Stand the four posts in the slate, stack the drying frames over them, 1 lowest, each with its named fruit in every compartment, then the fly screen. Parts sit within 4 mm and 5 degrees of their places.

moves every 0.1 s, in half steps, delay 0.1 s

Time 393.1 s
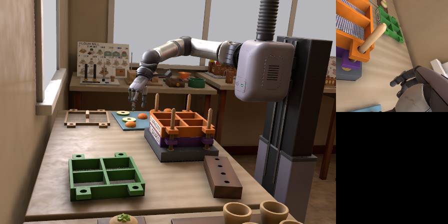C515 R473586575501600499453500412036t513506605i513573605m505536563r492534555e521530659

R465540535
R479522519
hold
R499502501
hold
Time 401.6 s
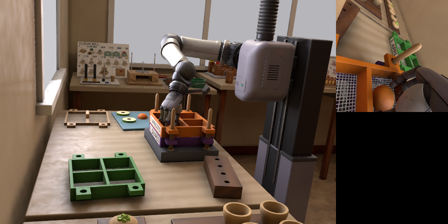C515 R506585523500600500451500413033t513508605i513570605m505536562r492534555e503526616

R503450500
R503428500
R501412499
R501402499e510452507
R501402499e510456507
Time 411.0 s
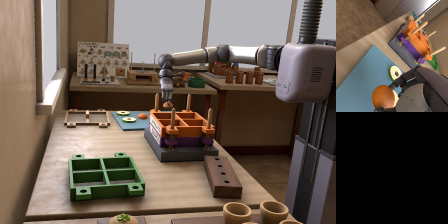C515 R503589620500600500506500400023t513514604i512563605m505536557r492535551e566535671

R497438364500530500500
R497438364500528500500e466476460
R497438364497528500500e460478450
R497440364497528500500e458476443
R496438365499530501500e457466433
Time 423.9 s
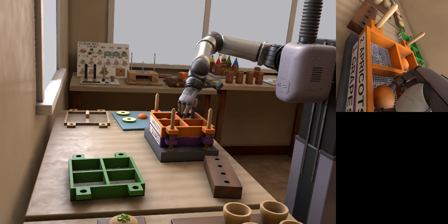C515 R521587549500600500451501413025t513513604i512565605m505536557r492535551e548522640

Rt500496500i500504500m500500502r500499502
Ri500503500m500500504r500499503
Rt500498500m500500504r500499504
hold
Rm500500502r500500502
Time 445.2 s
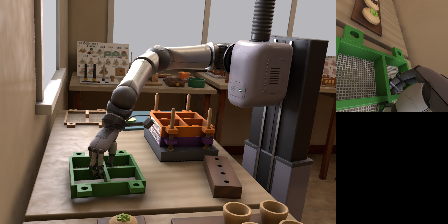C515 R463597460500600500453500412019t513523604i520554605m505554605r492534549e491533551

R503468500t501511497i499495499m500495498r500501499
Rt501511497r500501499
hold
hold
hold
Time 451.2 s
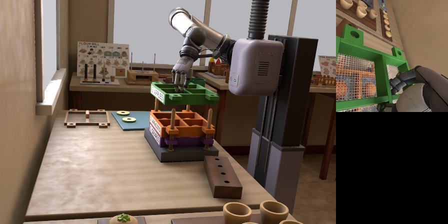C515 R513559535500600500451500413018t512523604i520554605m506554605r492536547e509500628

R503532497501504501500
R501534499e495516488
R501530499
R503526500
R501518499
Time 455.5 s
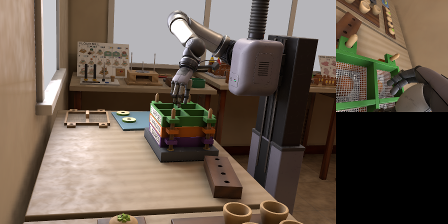C515 R513568535499600501451500413048t513501605i517580606m504543588r492534555e508503626

Ri496509498m501494476
Ri498505499
Rm500499495
hold
R501496501
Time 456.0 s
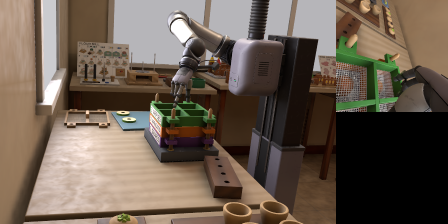C515 R513568535500600501451500413061t513490603i513589604m505537563r492534555e508503626

R500490503500498500500m500500499
R498482518500494500500t500504501i500492501
R494478541500490500500
R487480572500482500500t500506501e492500586
R480486603500474500500t500506501i500495501e492512619
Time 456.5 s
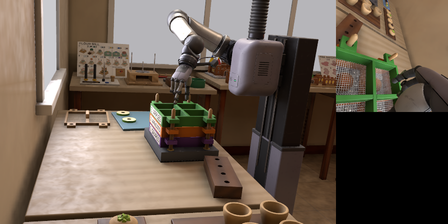C515 R512564542499600500457500410052t513495604i513581605m505537562r492534555e508502633

R477494622500468500500t500510501i500492501m500500498r500500499e498524643
R475498632500466500500t500502500i500500501m501500500r500500501e509532652
R476502633500466500500i500503500m500500501e522540651
R476504633500466500500m500500501e535546647
R478516626501466499500e541552633
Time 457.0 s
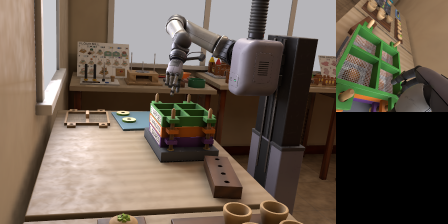C515 R507564567499600500477500403048t513499605i513580606m505537563r492534556e510508663

R478536615501468499500e542560614
R482562601501472499500e539564592
R484588586500476500500e534566572
R486604573501480501500e528562553
R488610563501482501500
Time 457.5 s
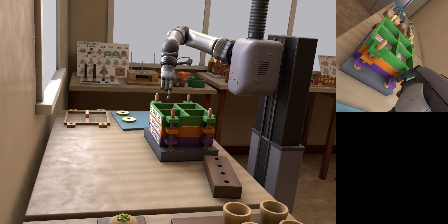C515 R503579589500600499497499400048t513498605i513581606m505537563r492534556e517521682

R489596553501486501500
R494574541500488500500
R496546525
R500524511
hold
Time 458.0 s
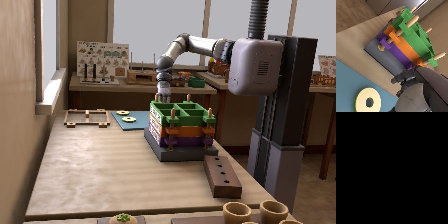C515 R501592596500600499504499400048t513498605i513581606m505537563r492534556e520528687

hold
hold
R501506499
R501514499
R501528499
R501538499
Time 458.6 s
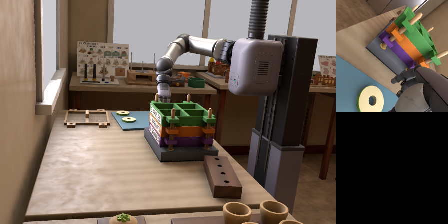C515 R501595596500600500504500400048t513498605i513581606m505537563r492534556e520528686

R500544497
R501542499t500503500i500497500
R501534499t500504500i500496500
R501522499t500504500i500496500
Rt500504500i500496500
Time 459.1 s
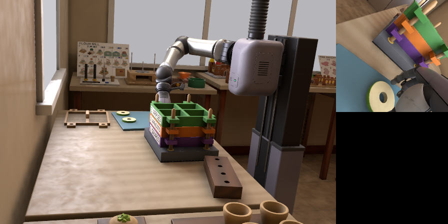C515 R501602596500600500504500400042t513502605i513576606m505537563r492534556e519531685

Rt500504500i500496500
Ri500496500
Rt500503500i500496500
Rt500503500i500496500
Rt500499500i499500500
Rt500503500i500496500m500500498r500500498
Rm500500497
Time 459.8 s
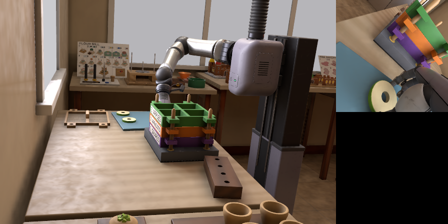C515 R501602596500600500504500400037t513505605i512572606m505537562r492534556e518531685

R501496499t500505500r500500497
R501490499t500505500i501496500m500500497
R503474494r500500498e504498504
R505452487501502499500i500495500m500500497r500500498
R510428475501506499500t500505500
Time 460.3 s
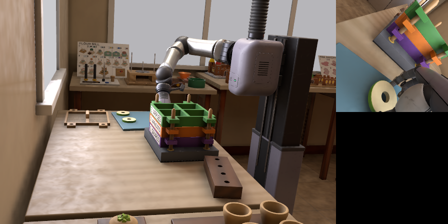C515 R501600596500600500504500400035t513506605i513571606m505537558r492534552e519530685

R516408458500510500500
R521394443501514501500
R527386432501516501500e479446465
R530382426500516500500
R531384422500518500500
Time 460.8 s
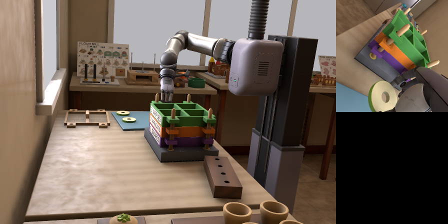C515 R505579585500600501494500400035t513506605i513571605m505537556r492534551e516521680

R533390415500520500500
R536404404500522500500
R541424391500526500500e473428394
R546450382500528500500
R549476373499530499500
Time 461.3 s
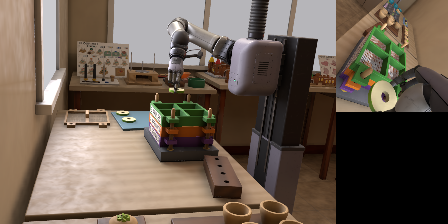C515 R512561568500600501481501402035t513506605i513571605m505537556r492534551e510505662

R551500369499530499500e488454348
R551518366497530500500e497468340
R549528368499532501500e505482337
R546534379499530501500e515494348
R541538397500526500500e518506369
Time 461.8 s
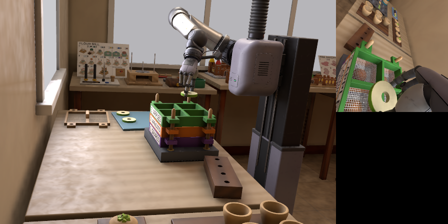C515 R521562541500600501460501408035t513506605i513571605m505537556r492534551e510498630

R531538425500518500500
R519532455
R508522479497504500500
R503512494497502500500
R501504499
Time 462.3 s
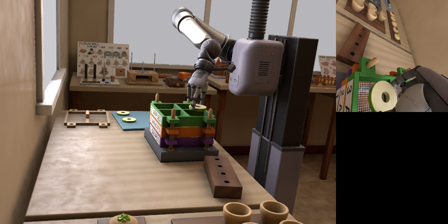C515 R526569529500600501451501413035t513506605i513571605m505537556r492534551e512501616

hold
hold
R500504500
R500512500
R501526501
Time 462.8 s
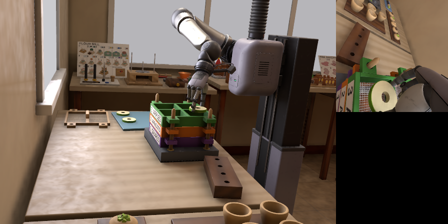C515 R526570529500600500451500413035t513506605i513571605m505537556r492534551e512501616

R501536501
R503540500
R501538499
R501530499
R500520500t499503500i500496500r500501499
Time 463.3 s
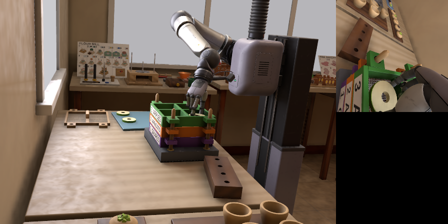C515 R526577529500600500451500413035t513506605i513571605m505537556r492534551e511504614

Rt500501500i500499500r500500499
Rt500499500i500501500r500499500
Rt500498500i500502500r500499501
Rt500497500i500503500r500500501
hold
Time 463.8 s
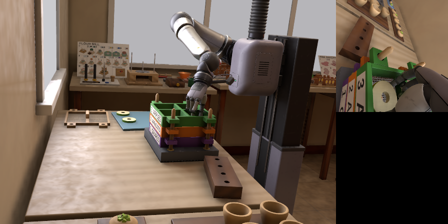C515 R526578529500600500451500413039t512504605i512574605m505537556r492534551e511504614

Ri500502500m500500501r500500501
Ri500502500m500500503r500500502
Rm500500504r500500503
Rm500500504r500500503
Rm500500503
hold
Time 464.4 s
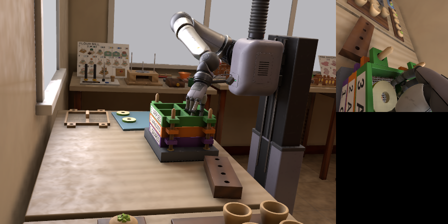C515 R526578529500600500451500413041t513503605i512576606m505537562r492534555e511504614

Rm500500501
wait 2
R501490499
R501478499
R501454501e504482513
R500432506500498500500e505472526
R493414522500494500500e501466548
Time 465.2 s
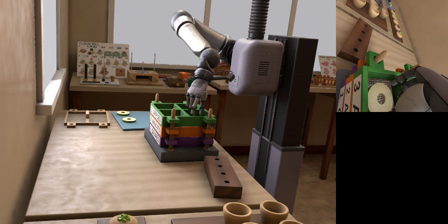C515 R526571529500600500451500413041t513503605i512576606m505537562r492534555e512502616

R486412543500486500500t500495500i500505500e497468573
R473422577500478500500e487478610
R462438603500470500500e483496638
R454456621500464500500t500499500e484514656
R451474630500460500500e492532660
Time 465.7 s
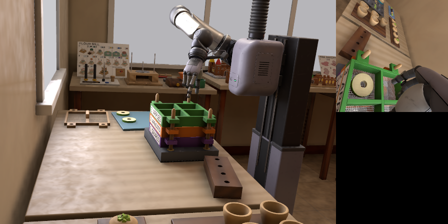C515 R520558544500600500465500406049t513498605i512581605m505537562r492534555e509498638

R452496631500460500500e499550658
R452514631501460501500e509564652
R454530630501460501500e518576641
R454542627501460501500e529580629
R454554624501462501500e538580615
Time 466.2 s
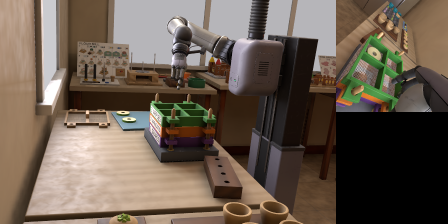C515 R510560571500600500492500400048t513498605i512581605m505537562r492534555e511511668

R457566619501464501500
R459576614503464500500
R460582610500466500500
R459586609500466500500
R460588607500466500500
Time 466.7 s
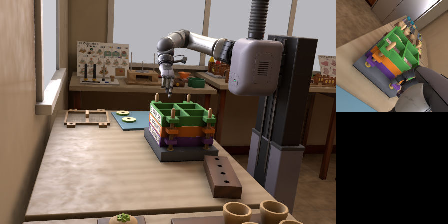C515 R501576595500600499516499401048t513498605i512581605m505537562r492534555e521525686

R460584605501466501500
R463578599501470501500
R470562579501476501500
R479546557501482501500
R489526532501488501500
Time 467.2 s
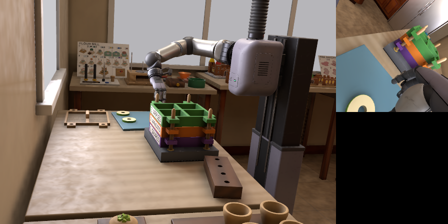C515 R494591614500600500535500406048t513498605i512581605m505537562r492534555e526531692

hold
hold
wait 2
R500506497
R500514497
R501528499
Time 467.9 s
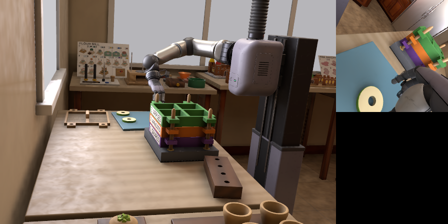C515 R494593616500600500538500407048t513498605i512581605m505537562r492534555e526532692

R501538499
R501544499e495518494
R500544497t500504500i500497500e495520494
R500534497i500496500
R500522497t500504500i500496500
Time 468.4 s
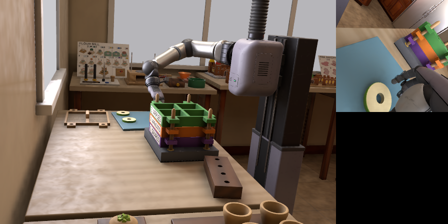C515 R493600616500600500538500407046t513500605i512579606m505537562r492534555e525535691

R501510499t500504500i500496500
Rt500504500i500496500
Ri500496500
Rt500503500i500496500
Rt500503500i500496500
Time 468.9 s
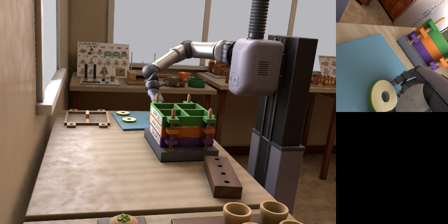C515 R494603616500600500538500407037t513506605i512573605m505537562r492534555e525535691

Rt500499500i500501500
Rt500503500i500496500m500500499
Rt500504500m500500497r500500498
R500496497
R500490497t500505500i501495500m500500497r500500497
R503474489500504500500m500500497
R505458473500508500500r500500498
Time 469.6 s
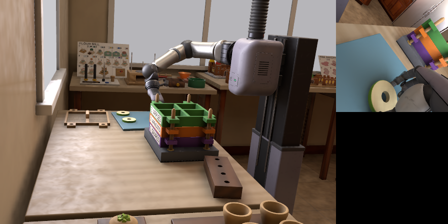C515 R493601615500600500538500407035t513506605i513571605m505537558r492534552e525535691

R509440451500514500500t500505500i500495500r500501498
R510428425500520500500
R514420406500526500500
R514418394500528500500
R517416389500530500500e457462450
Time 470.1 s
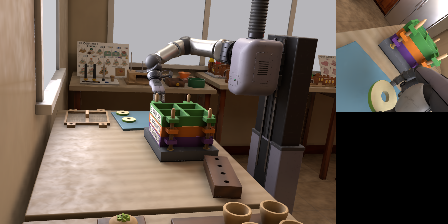C515 R495587601500600500524500403035t513507605i512571605m505537557r492535550e521529687

R517416389500530500500e456458443
R517416386500532500500e455452433
R517416386499532499500e456444423
R517420383499534499500e460438415
R518426380499534499500e466432407
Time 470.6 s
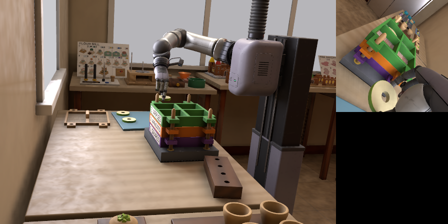C515 R499569576500600501500501400035t513507605i512571605m505537557r492535550e511519673

R519438376500536500500e469434393
R521454372500536500500e475438384
R521474369499536501500e481446373
R521494366499538501500e489454364
R521510364499538501500e497464356
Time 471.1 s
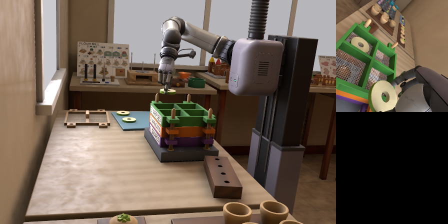C515 R502562553500600501478501403035t513507605i512571605m505537557r492535550e506507649

R520520362499540499500e506476350
R519524371497538500500e514490356
R517528383499534501500e519500371
R515528410499526501500
R510524440500518500500
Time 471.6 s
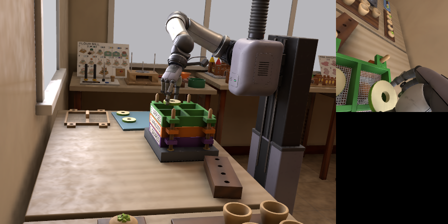C515 R506567527500600501454500411035t513507605i512571605m505537557r492535550e509504621

R506516468
R502508487
hold
R501500499499500501500
hold
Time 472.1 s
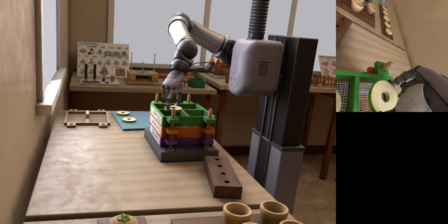C515 R506569523500600500451500413035t513507605i512571605m505537557r492535550e510505616

hold
R501500501
hold
R501504501
R501512501
R501524501
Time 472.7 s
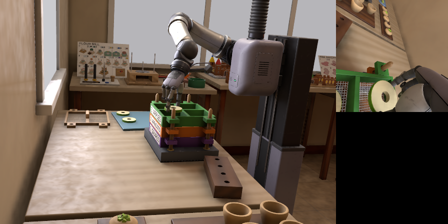C515 R506569523500600500451500413035t513507605i512571605m505537557r492535550e510505616

R501536501t501505500
R501540501
R501538501
R501530501
R501520499t500504500i500496500
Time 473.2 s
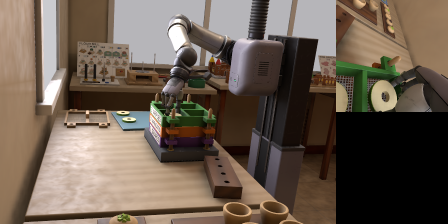C515 R506577524500600500451500413035t513507605i512571605m505537557r492535550e509508615

Rt500501500i500499500
Rt500499500i500501500
Rt500498500i500502500
Rt500496500i500503500
Rt500497500i500503500
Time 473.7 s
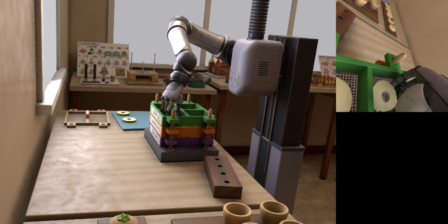C515 R506578523500600500451500413040t513503605i512575605m505537557r492535550e509508614

Rt500498500m500500501r500500501
Rm500500503r500499503
Rm500500504r500499504
Ri500501500m500500504
Rr500500502
hold
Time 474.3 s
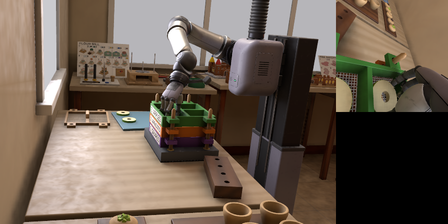C515 R506578523500600500451500413041t513502605i512576605m505537562r492534555e509508614

Rm500500501r500500501
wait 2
R501492501e497504506
R501480501
R501458501
R500436503
R494420514
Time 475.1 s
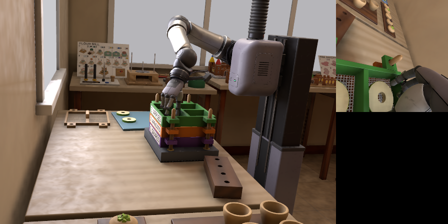C515 R506573524500600500451500413041t513503605i512576605m505537562r492534555e509507616

R483414532t499495500i500504500e500466547
R468426560e493474572
R453442584e486484594
R442458605500498500500t500499500e487492610
R437470612e491500617
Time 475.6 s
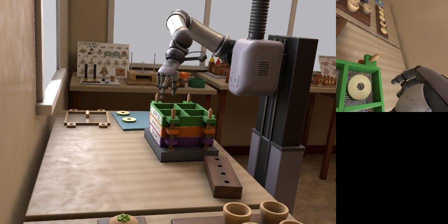C515 R499559536500600500451500413048t512498605i512580605m505537562r492534555e508502630

R437488615e494512614
R439506611e497522609
R440532607501498499500e499534599
R443554604e501542592
R445570600e504546584
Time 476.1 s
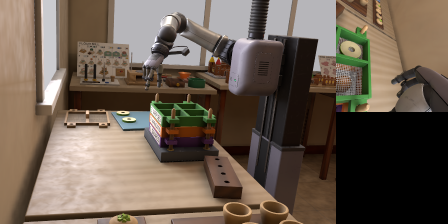C515 R486562558500600500452500412048t512498605i512580605m505537562r492534555e507506653

R445576600e507548578
R446578598e510550573
R446578598e513552570
R446578598e516552564
R447578595501498501500e517548557
